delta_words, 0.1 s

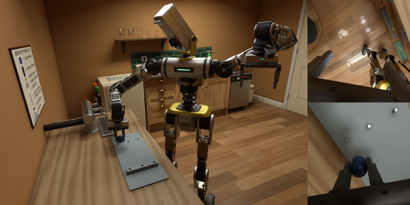R -224 570 979, -1 100 0, 100 1 7, 31. L 416 218 764, 0 100 0, -91 0 41, 110. Base. Camera 641, -2 34 94, 100 5 0

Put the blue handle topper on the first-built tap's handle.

R left 8 up 52 away 29 ccw 13 close 31 L right 0 B500500500
